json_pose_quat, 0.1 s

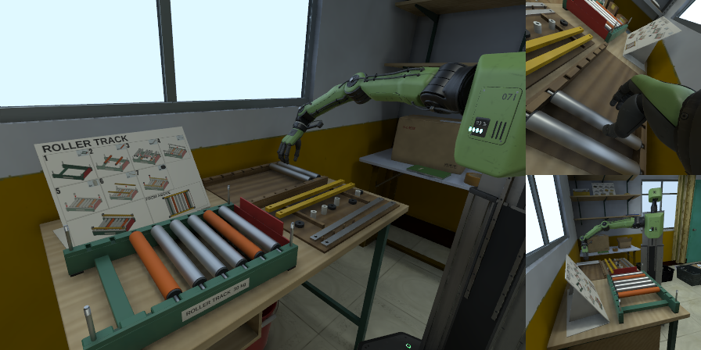R 281 -689 94, -1 -1 -100, 90 44 -2, 42, tips 15 18 124, 21 75 126, 4 75 125, -13 76 122. Base. Camera 735 420 445, -26 -90 -34, -96 27 4
{"arm": {"position": [0.281, -0.689, 0.094], "rotation": [0.004, -0.528, -0.849, 0.009], "gripper": 0.042, "thumb": [0.015, 0.018, 0.124], "index": [0.021, 0.075, 0.126], "middle": [0.004, 0.075, 0.125], "ring": [-0.013, 0.076, 0.122]}, "base": [0.000, 0.000, 0.000]}

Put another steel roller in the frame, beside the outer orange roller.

{"arm": {"position": [0.281, -0.689, 0.067], "rotation": [0.004, -0.528, -0.849, 0.008], "ring": [-0.013, 0.076, 0.121]}}
